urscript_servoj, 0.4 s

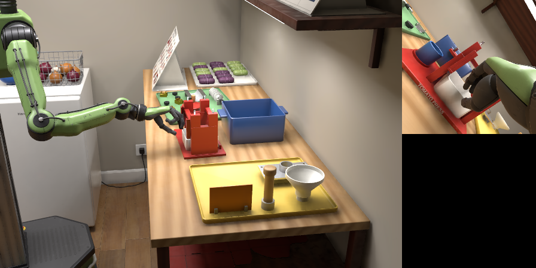R joints -1 43 101 -31 24, 575 -435 84, 54 -37 -75, 83 9 56, 18, tips 15 31 124, 24 63 125, 6 64 125, -10 40 66. Torso joints 729. Base. Camera 76 -1939 763, 34 85 -40, 93 -37 -1
servoj([-0.0139, 0.7575, 1.7599, -0.5483, 0.4227])
rq_move(208)
set_thumb([0.015, 0.031, 0.124])
set_index([0.024, 0.063, 0.125])
set_middle([0.006, 0.064, 0.125])
set_ring([-0.010, 0.040, 0.066])
set_torso([0.729])
set_base([0.000, 0.000, 0.0000])

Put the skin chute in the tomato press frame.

servoj([-0.0851, 0.9460, 1.9076, -0.7054, 0.6161])
rq_move(110)
set_thumb([0.015, 0.011, 0.124])
set_index([0.024, 0.082, 0.125])
set_middle([0.006, 0.082, 0.125])
set_ring([-0.010, 0.040, 0.065])
set_base([0.000, 0.000, -0.0003])
